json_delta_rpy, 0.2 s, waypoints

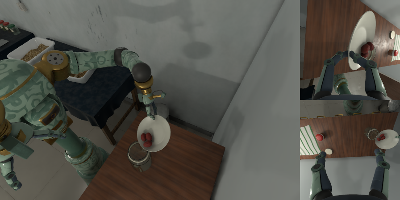R 396 -101 421, 0 0 -100, 0 100 0, 83, tips 0 -50 96, 0 49 97. L 451 190 178, 45 -39 -81, 6 -89 46, 0, tips 0 3 94, 0 -4 94. Camera 629 -81 699, -35 51 -79, 87 49 -7

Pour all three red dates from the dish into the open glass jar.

{"right": {"position": {"x": -0.1, "y": 0.1, "z": 0.1}, "rotation": {"roll": 0.1, "pitch": -0.1, "yaw": 0.0}}, "left": {"position": {"x": -0.4, "y": -0.1, "z": 1.5}, "rotation": {"roll": 0.9, "pitch": -0.3, "yaw": 0.0}, "thumb": {"thumb_x": 0.0, "thumb_y": -28.1, "thumb_z": -28.1}, "index": {"index_x": 0.0, "index_y": 36.0, "index_z": -51.6}}}
